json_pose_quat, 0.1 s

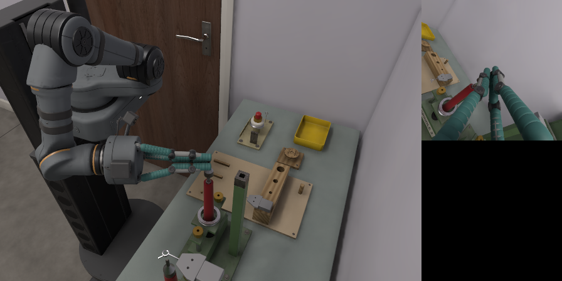R 483 -161 329, 91 40 -7, 6 2 100, 8. Base. Camera 654 -574 805, -26 68 -68, 93 36 0
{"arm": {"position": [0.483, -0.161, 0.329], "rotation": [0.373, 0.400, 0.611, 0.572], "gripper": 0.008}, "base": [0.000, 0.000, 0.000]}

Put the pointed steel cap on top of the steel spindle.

{"arm": {"position": [0.483, -0.161, 0.327], "rotation": [0.373, 0.401, 0.611, 0.572], "gripper": 0.007}}
